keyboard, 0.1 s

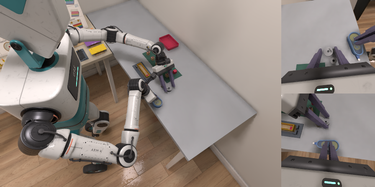R 93 824 482, 43 86 26, 52 0 -86, 7. L 185 843 567, 33 81 -49, -83 0 -56, 54. Base. Camera 866, 0 85 53, 100 0 0

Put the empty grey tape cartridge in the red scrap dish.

R> f2 x7 L> x40
